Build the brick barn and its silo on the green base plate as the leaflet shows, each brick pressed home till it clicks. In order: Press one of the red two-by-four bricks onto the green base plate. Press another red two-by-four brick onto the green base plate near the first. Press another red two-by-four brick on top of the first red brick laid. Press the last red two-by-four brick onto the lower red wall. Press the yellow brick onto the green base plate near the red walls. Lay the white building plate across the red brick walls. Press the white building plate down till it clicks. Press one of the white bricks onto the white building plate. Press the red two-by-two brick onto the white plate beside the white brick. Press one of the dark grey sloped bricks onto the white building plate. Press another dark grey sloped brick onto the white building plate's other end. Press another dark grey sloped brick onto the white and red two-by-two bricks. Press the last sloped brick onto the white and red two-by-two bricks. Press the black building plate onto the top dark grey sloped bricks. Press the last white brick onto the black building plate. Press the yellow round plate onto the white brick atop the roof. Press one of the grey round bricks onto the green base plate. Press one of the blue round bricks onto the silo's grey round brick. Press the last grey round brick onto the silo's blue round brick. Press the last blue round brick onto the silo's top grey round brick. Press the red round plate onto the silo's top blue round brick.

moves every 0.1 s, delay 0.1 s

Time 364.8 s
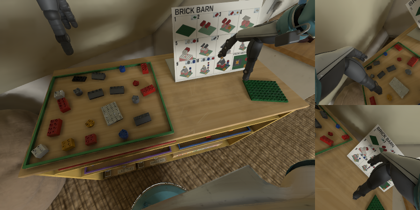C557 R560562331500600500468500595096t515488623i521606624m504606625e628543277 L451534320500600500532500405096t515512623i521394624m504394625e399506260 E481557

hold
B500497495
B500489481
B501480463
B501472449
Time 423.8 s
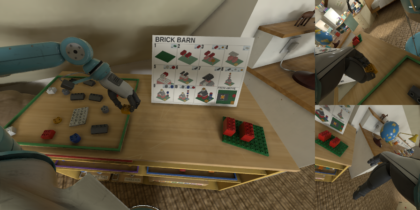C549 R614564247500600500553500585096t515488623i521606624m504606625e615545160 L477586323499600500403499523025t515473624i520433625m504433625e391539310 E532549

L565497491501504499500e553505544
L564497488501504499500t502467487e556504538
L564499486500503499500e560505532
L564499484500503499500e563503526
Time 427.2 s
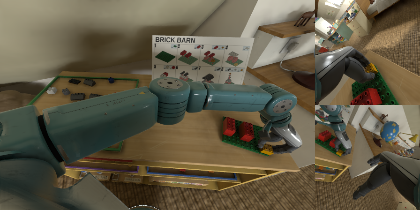C549 R614564247500600500553500585096t515488623i521606624m504606625e615545160 L599606293500600500407500536025t515473624i520433625m504433625e506553301 E532549

hold
L500506499
L499510500
L499513500
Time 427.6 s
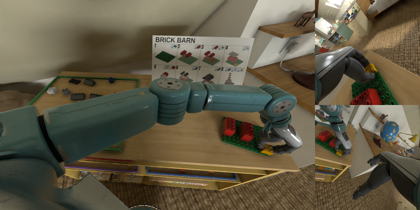C549 R614564247500600500553500585096t515488623i521606624m504606625e615545161 L599607293501600500407501537025t514473624i520433625m504433625e507553301 E532549

L499517500
Lt505467486
hold
L498516501
hold
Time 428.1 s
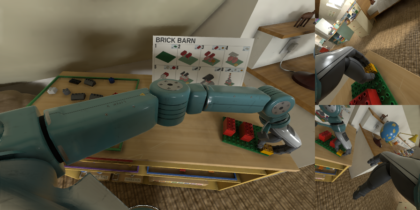C549 R614564247500600500553500585096t515488623i521606624m504606625e615545161 L600607294502600500407502537025t514474624i519434625m504434624e507554301 E532549

L498514500
L499507500
L499500501
L499498501
L499498500
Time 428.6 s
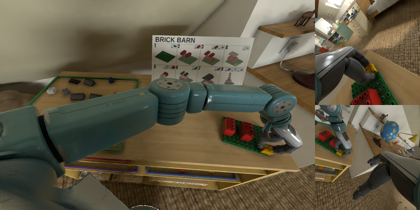C549 R614564247500600500553500585096t515488623i521606624m504606625e615545160 L599606293500600500407501537025t515474624i519433625m504433625e506553301 E532549

hold
L500499500
hold
L500499500
hold
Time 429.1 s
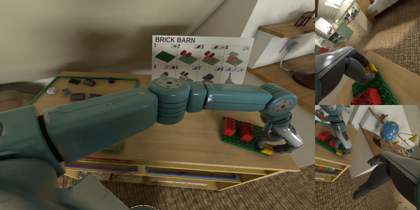C549 R614564247500600500553500585096t515488623i521606624m504606625e615545160 L599606293500600500407500537025t515474624i519433625m504433625e506553301 E532549

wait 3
Lt503466487
hold
hold
L500502500500500499500
L500503499500501498500
L500503499
